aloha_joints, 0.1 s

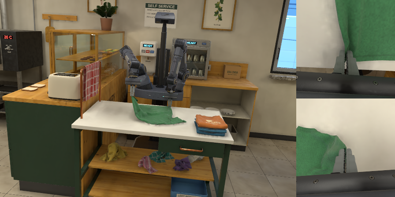R joints 3 52 24 60 -46 60 22, 685 -154 963, 34 3 -94, 7 -100 0, 3. L joints -34 43 -23 128 -12 18 27, 334 120 799, -1 0 -100, -2 -100 0, 4. Torso joints 493. Base. Camera 2509 166 1452, -96 -11 -27, -13 99 6
[-0.598, 0.749, -0.402, 2.233, -0.215, 0.313, 0.470, 0.04, 0.044, 0.911, 0.413, 1.043, -0.810, 1.052, 0.391, 0.02, 0.493, 0.000, 0.000, 0.000]

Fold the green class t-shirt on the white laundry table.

[-0.599, 0.750, -0.403, 2.233, -0.215, 0.314, 0.470, 0.00, 0.084, 0.913, 0.406, 1.043, -0.803, 1.030, 0.366, 0.05, 0.493, 0.000, 0.000, 0.000]
